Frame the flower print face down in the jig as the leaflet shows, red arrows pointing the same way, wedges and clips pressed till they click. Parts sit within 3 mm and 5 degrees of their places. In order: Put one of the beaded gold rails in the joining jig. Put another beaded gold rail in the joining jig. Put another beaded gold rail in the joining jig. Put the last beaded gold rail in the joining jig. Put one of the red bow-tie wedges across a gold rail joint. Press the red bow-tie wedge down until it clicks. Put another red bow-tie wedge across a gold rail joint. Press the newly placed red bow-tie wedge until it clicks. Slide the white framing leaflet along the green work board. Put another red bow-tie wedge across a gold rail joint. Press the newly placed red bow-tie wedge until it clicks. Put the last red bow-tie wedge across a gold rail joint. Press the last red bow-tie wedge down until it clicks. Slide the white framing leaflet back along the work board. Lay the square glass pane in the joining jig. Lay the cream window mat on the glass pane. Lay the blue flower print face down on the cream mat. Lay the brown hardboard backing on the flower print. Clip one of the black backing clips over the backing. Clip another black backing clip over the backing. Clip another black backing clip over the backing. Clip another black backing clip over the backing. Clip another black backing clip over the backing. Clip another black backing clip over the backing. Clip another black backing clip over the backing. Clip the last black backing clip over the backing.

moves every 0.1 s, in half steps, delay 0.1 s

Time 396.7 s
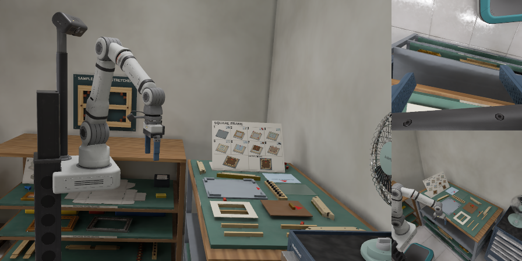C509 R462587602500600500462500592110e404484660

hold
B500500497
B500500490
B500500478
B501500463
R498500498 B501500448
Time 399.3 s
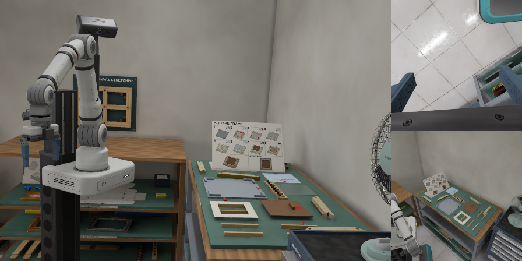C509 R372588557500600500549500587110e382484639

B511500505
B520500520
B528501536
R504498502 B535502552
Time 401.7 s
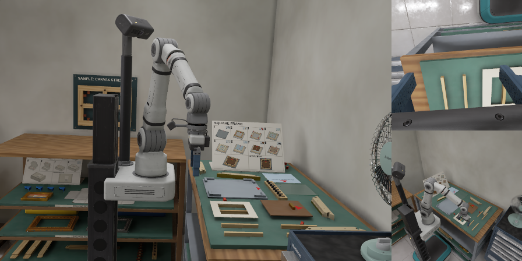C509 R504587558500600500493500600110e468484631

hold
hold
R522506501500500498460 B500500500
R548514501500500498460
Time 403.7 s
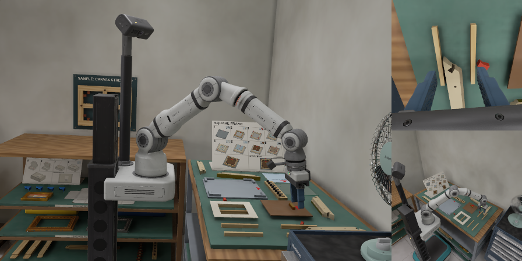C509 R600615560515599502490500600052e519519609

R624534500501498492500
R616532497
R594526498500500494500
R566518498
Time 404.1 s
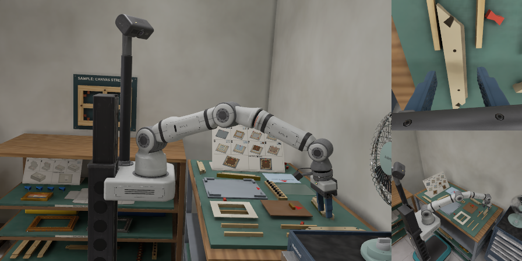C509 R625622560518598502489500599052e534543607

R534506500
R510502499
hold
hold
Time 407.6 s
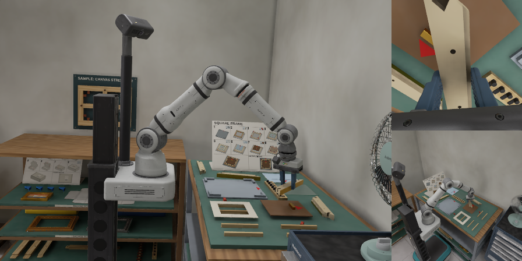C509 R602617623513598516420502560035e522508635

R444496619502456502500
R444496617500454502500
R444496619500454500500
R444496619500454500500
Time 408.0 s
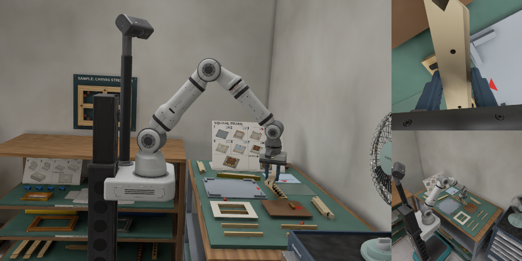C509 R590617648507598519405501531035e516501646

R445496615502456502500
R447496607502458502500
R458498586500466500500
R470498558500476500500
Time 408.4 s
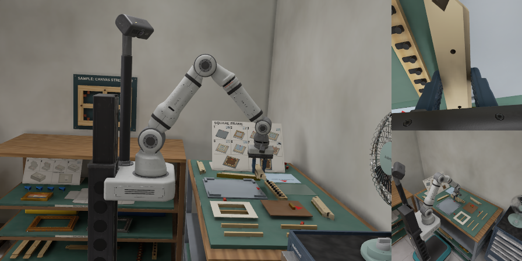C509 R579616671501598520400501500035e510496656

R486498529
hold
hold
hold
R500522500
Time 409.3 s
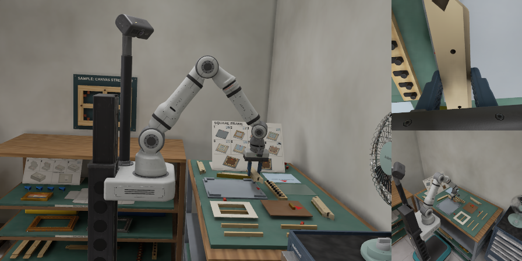C509 R576624676499598521400500493035e513498660

R500550498
R502534498
R502520500500500500500
R502514500
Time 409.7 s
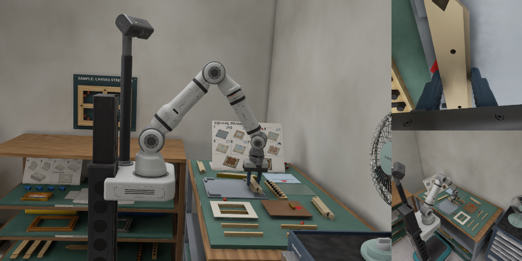C509 R577635676499598522400500493035e520504660

R502512500
hold
hold
R500506500500500500515
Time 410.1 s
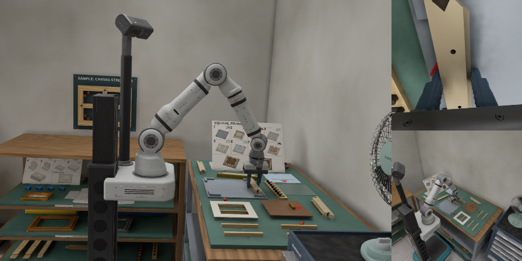C509 R577637676499598522400500493035e522505660

hold
hold
hold
R500496500
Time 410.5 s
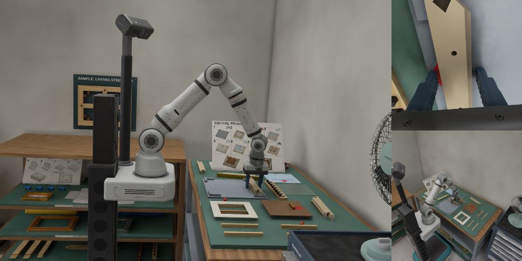C509 R577637676499598522400500493050e522505660

R500476500
R504454494
R524436475498500500500
R551438455496502500503
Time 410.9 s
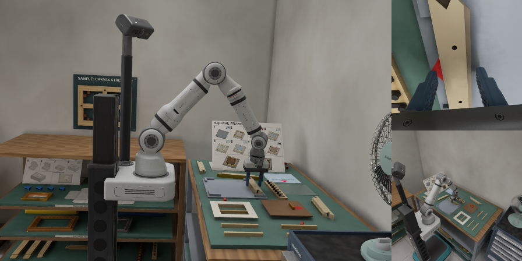C509 R577633676499598522400500493050e519503660

R578460433492504499500
R593486418490504499500
R602500410490504499500
R604502410490506499500
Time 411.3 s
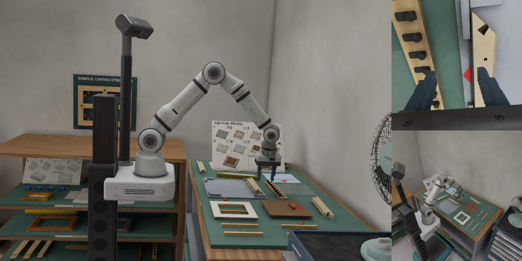C509 R591624664499599517400500495053e522505655

R604500410490506499500
R604500412488506499500
R604500410488504499500
R602500410490504499500
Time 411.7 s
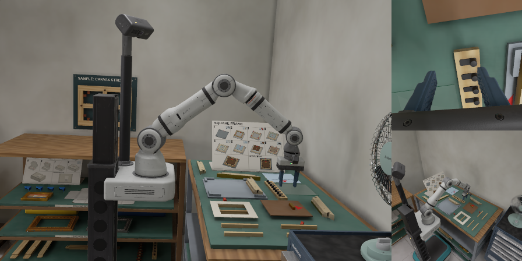C509 R613624645500599510400500499053e534518648

R598500414490504499500
R593502420490506499500
R578502437492504499500
R557502454494502498500
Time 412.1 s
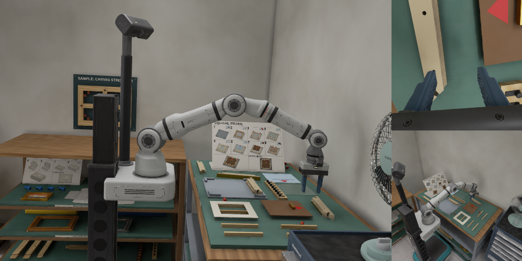C509 R633624627499600503400499502053e545539641

R530500474
hold
hold
hold
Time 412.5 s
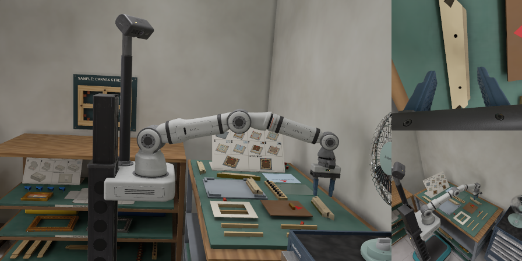C509 R640624621500600500400500503053e550553638

hold
R500516502500502500500
R498534502
R496552502
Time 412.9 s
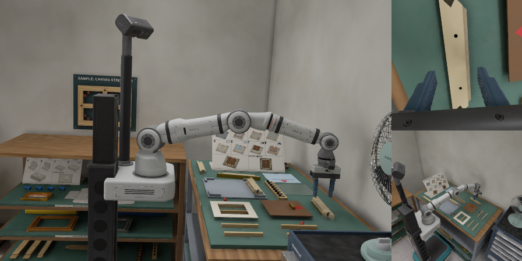C509 R640626621500600500400500504053e550553638

R496554500498500500500
R498550500
R500540500500500500468
R500522500
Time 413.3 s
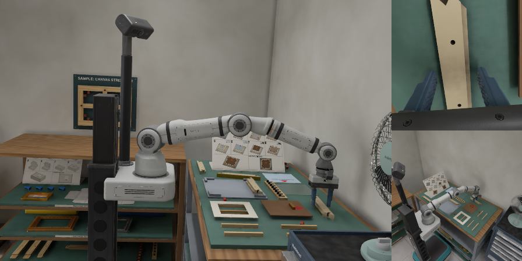C509 R640637621500600500400500504053e551556638

hold
hold
hold
hold
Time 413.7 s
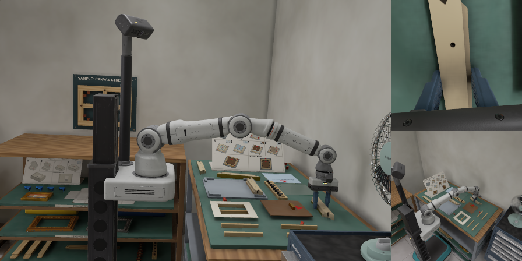C509 R640639621500600500400500504035e551557638

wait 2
R500480500
R498456502
R492426507
R481412517500498500500
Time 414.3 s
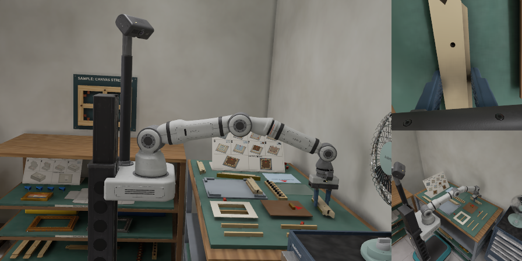C509 R640635621500600500400500504035e551555638

R464420532500486500500
R445442549500470502500
R426468565500456502500
R415484575500448500500
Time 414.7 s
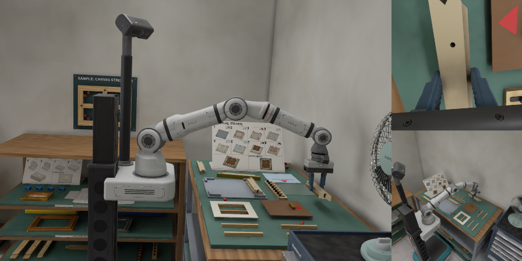C509 R633620627500600500400500494035e544536642

R407494582500446500500
R404496584500448502500
R404496584500450502500
R405496582500450502500
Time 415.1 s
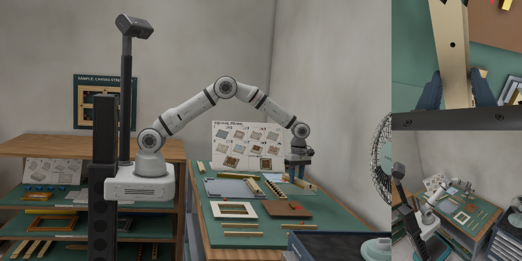C509 R615618644501600499409500458035e532516650

R405496582502450502500
R407496582502450502500
R407496582500450502500
R407496582500448500500
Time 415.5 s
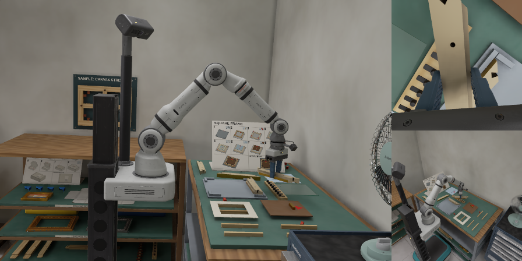C509 R596617661500600500430500428035e520504658

R406496584500448500500
R407494582502450502500
R407494582502450502500
R407496582500450502500
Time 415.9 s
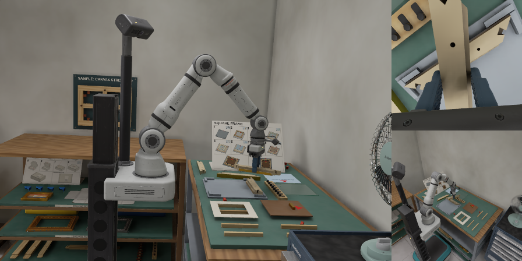C509 R576617678501600499461500408035e508495666

R409496580500452502500
R415496575500454502500
R434498558502464500500
R455498541502476500500
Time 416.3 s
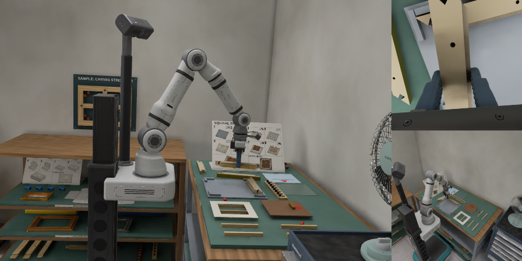C509 R557616694500600499495499400035e497490672

R479498521502488502500
R494498508
R500500500500500500500
hold
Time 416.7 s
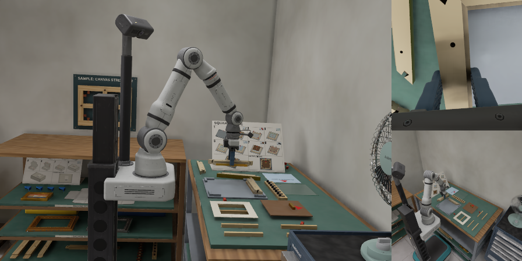C509 R551616700500600500506500400035e493489673

hold
R500520502
R498542504
R498562504
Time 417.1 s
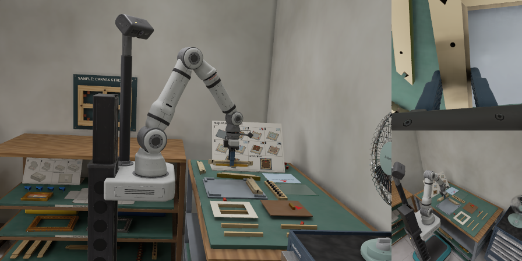C509 R551617700500600500506500400035e494489674

R498568504
R498560500
R500542498
R500522494
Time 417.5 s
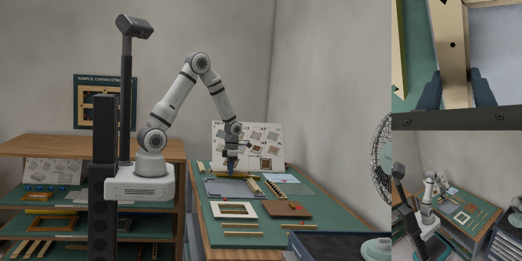C509 R551630700500600500506500400035e503495678

R501510492
R498506494
R498510498
R500518500
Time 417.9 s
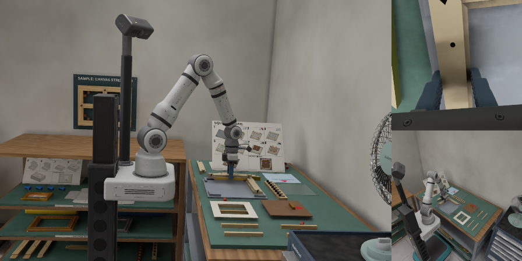C509 R551634699500600500506500400035e505496679

R500522500
R500516500
hold
hold
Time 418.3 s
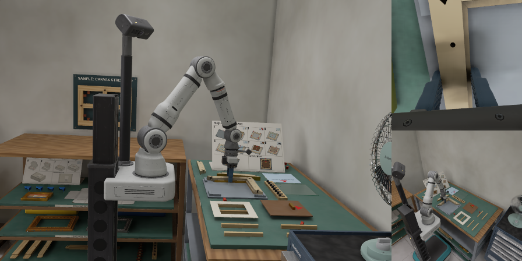C509 R551637699500600500506500400035e508498680

R500502500502500500515
hold
hold
hold
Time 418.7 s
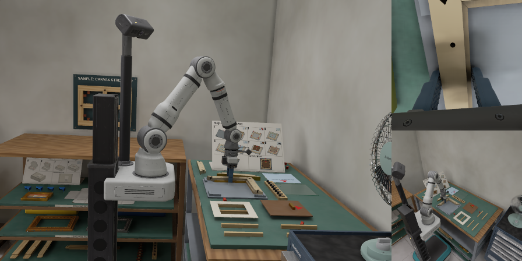C509 R551637699500600500506500400043e508498680

hold
hold
R500488500
R500466500
R506448506498508500503
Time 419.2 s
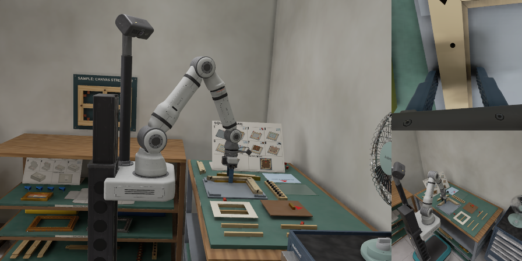C509 R551637699500600500506500400050e508498679

R513442519498524500500
R514454525500548500500
R513474521500572500500
R509488515500588500500
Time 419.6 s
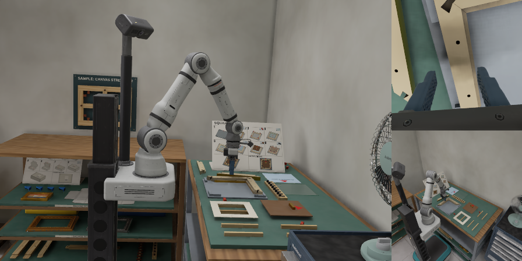C509 R553626702500600500489500401053e501494678

R509496515500594500500
R509496517500596500500
R511496521500596500500
R513498523500596500500
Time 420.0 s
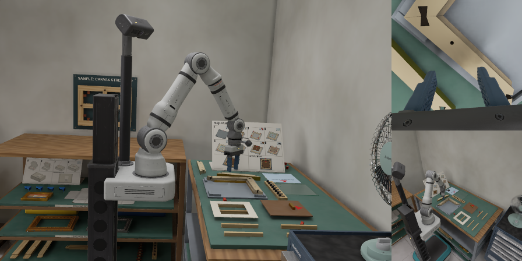C509 R555625705500600500431500427053e501494679

R513500523500596500500
R515500523500596500500
R514500525500594500500
R514498525500594498500
